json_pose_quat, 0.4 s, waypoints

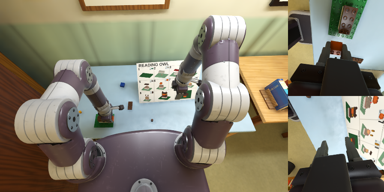R 388 -242 214, 0 0 -100, 100 -9 0, 49. L 318 172 93, 0 0 -100, 100 -8 0, 31. Base. Camera 7 -7 921, 48 -5 -88, -10 -99 0
{"right": {"position": [0.388, -0.242, 0.214], "rotation": [0.001, -0.738, -0.675, -0.002], "gripper": 0.049}, "left": {"position": [0.318, 0.172, 0.093], "rotation": [0.002, 0.735, 0.678, 0.000], "gripper": 0.031}, "base": [0.000, 0.000, 0.000]}

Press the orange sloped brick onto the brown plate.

{"right": {"position": [0.388, -0.241, 0.214]}, "left": {"position": [0.322, 0.207, 0.103], "rotation": [0.001, 0.428, 0.904, 0.003], "gripper": 0.021}}
